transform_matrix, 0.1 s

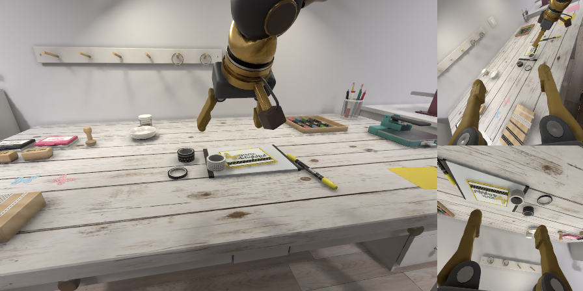R 537 -100 149, 63 1 -78, -2 100 0, 100. L 414 263 294, 68 -67 -29, -73 -63 -24, 100. Camera 179 -15 249, 91 -15 -38, -17 -99 0
right matrix: -0.777 -0.019 0.630 0.537 -0.017 1.000 0.009 -0.100 -0.630 -0.004 -0.777 0.149; gripper: 0.100
left matrix: 0.023 -0.735 0.678 0.414 -0.378 -0.634 -0.675 0.263 0.926 -0.241 -0.292 0.294; gripper: 0.100

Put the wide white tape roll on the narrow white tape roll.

right matrix: -0.778 -0.017 0.628 0.536 -0.017 1.000 0.006 -0.101 -0.628 -0.006 -0.778 0.150
left matrix: 0.023 -0.735 0.678 0.414 -0.379 -0.634 -0.675 0.263 0.925 -0.241 -0.293 0.294
